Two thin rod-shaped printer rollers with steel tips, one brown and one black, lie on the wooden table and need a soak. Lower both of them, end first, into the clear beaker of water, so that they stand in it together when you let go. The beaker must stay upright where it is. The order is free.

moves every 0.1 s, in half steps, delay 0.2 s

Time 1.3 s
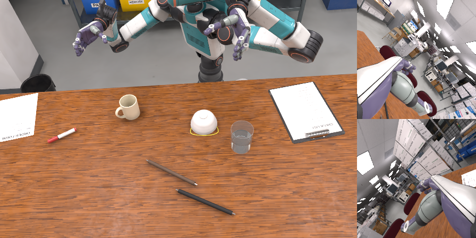C551 R394693502534504406406498466093t515490622i521603619m504605623r487605619l472601598e393763598 L516651438425508434434490574093t515510622i521397619m504395623r487394619l472399598e595699482

hold
Lm500501500
Li498500500m500515501r500508502l500502501
Li496500500m500539494r500536501l501519507
Li495500500m501558477r501558485l504543503
Lm502552466r503562465l509561482
Lm502531470r504540461l509550468
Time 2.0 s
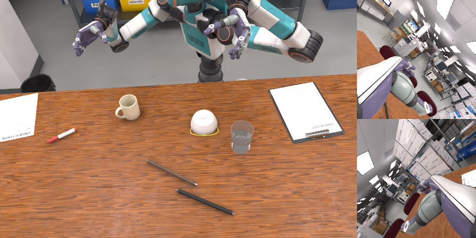C551 R394694502534504406406498466093t515490622i521603619m504605623r487605619l472601598e393763598 L516651438425508434434490574081t515510622i518397619m504432618r487428621l473417605e595699482

Li499500500r503518471l507527470
Lm501504493r501503489l503508483
Lr500502494
L500500498t500496500i500503501l501501497
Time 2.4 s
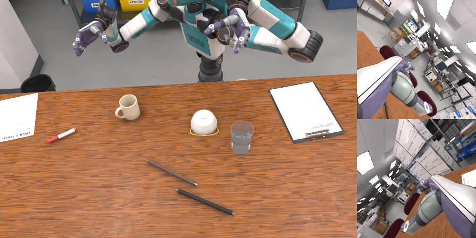C551 R394693502534504406406498466093t515490622i521603619m504605623r487605619l472601598e393763598 L516651438425508434434490574065t515510622i516397619m506463589r491468582l481466575e595699482

L501504496502500498500t500492500i500506502r500501497
L501504496t500490500i500509503
Lt500489500i499510503
R502498502 Lt500490496i499510497
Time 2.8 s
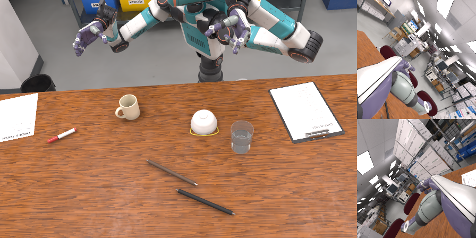C551 R394694502534504406406498466093t515490622i521603619m504605623r487605619l472601598e393763598 L516652438425509434434490574057t515505622i516401620m507464587r491469579l481468571e595699482

Lt500488489i499511491
Lt500490487i501511485
Lt501491488i502510486
Lt501492492i502510491
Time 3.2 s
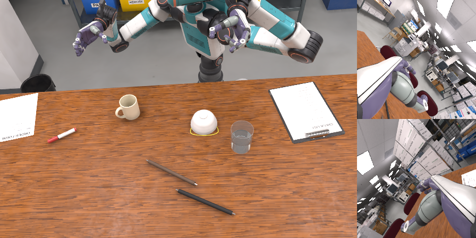C551 R394694502534504406406498466093t515490622i521603619m504605623r487605619l472601598e393763598 L516652438425509434434490574036t515490616i515415616m507464587r491469579l481468571e595699482

L502500502500502498500t501491495i501510497
R502498502 L502502498t500495497i500503499
R501500496 L500510486503502494500t500496498i500503500
R501500496 L500516478506502491500t500498500i500503499r500500499
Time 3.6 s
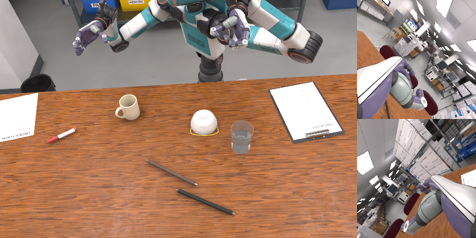C551 R394693503534504406406498466093t515490622i521603619m504605623r487605619l472601598e393763598 L515652438425510435434490575018t516479605i517427605m507464587r491469579l481468571e594700481

L501522472508504489500t501491498i502511496m500501497r500501496l501500498e502510498
L500530465510508485500t501498500i500501500m500499500r500500499l501500500e502512498
R502498502 L499538459513510484500t501493498i501506498m500500498r500501498l501500499e499514496
R496500501 L490548452515512480500t500502500i499495502m500499501r500500501l500500502e499516494
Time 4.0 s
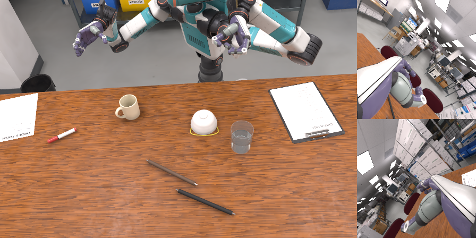C551 R394694502534504406406498465093t515490622i521603619m504605623r487605619l472601598e393763598 L515657432424519438435491576010t517474604i518433603m507465586r491469577l482468569e594702481

L488556447516514478500e497516493
R502498502 L493562446516516478500t500504501e495520491
L493570442518518477500e496524489
L489578442518522477500l501499500e494522489
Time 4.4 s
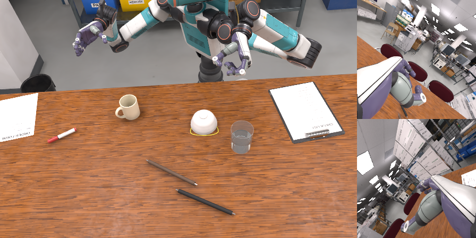C551 R394693502534504406406498466093t515490622i521603619m504605623r487605619l472601598e393763598 L513671420423540451443491582013t517474604i517430605m507464586r491469578l481468571e594706479

L487586441516526476500e494526489
R500498500 L487590443514528476500e490528486
L485596445514528478500e488528484
L482600448511530480500e485524481
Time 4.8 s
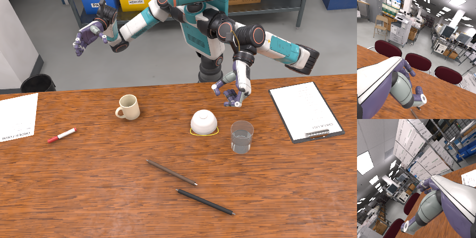C551 R394693502534504406406498466093t515490622i521603619m504605623r487605619l472601598e393763598 L511691408424559472458490590014t517475604i517429605m507464586r491469578l482468570e592712476

L482602450509532479500e484526483
L483606455507532481500e481526483
R500500502e500500502 L482608459505532481500e480520485
L482606461503534482500e479518480
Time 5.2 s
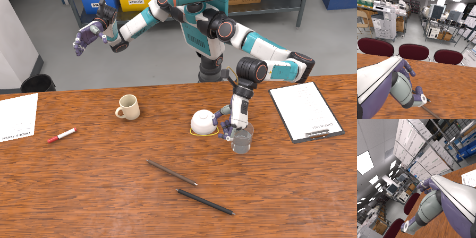C551 R394693502534504406406498466093t515490622i521603619m504605623r487605619l472601598e393763598 L507711398430571493477487596014t517475604i517429605m507464586r491469578l482468570e589717474

L484608461501536482500e477516480
L487610466499532482500e477514482
L491598470495528483500e478510484
L492592472492528485500e476510484
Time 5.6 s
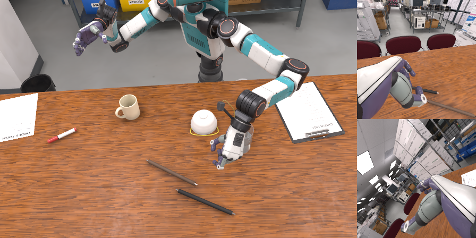C551 R394694502534504406406498466093t515490622i521603619m504605623r487605619l472601598e393763598 L504738389442580513503487599014t517475604i517429605m507464586r491469578l482468570e583722469

L499588471492526485500e476512486
L502582474491524482500e476508486
L506570475488522484500e480500489
L510562475488520484500e478504488
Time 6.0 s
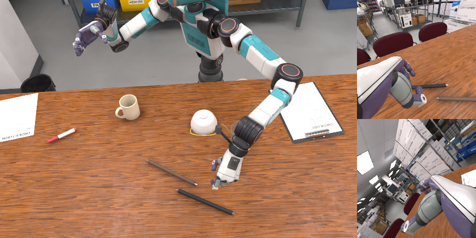C551 R394694502534504406406498466093t515490622i521603619m504605623r487605619l472601598e392763598 L503758383456588519522490597014t517475604i517429605m507464586r491469578l482468570e577724465

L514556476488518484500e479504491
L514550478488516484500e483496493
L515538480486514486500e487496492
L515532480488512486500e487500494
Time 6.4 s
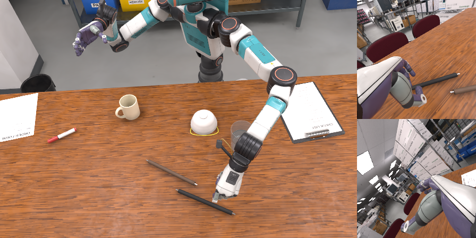C551 R394693502534504406406498466093t515490622i521603619m504605623r487605619l472601598e393763598 L506770378468593517534495594014t517475604i517429605m507464586r491469578l482468570e574725463

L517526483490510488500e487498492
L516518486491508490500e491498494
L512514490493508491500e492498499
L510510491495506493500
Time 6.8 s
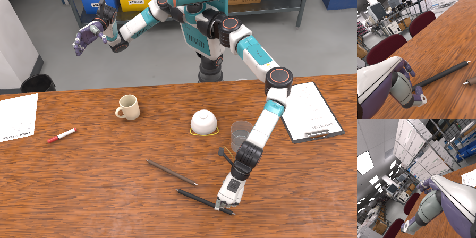C551 R394694502534504406406498466093t515490622i521603619m504605623r487605619l472601598e392763598 L510778373480597511543499590014t517475604i517429605m507464586r491469578l482468570e570724461

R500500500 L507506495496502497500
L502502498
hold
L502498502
